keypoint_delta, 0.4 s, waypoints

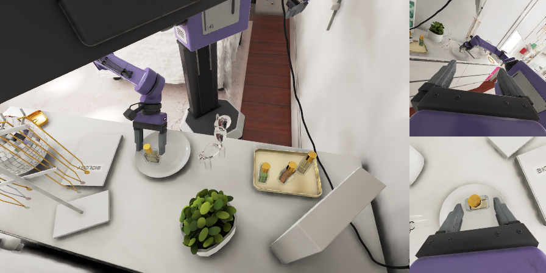R -217 552 367, -13 82 -56, -97 0 23, 70. L 250 329 826, -79 7 -60, -59 -35 73, 94. Camera 619, -6 80 59, 100 7 0

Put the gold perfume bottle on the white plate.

R533453543506501503504501496 L500500500
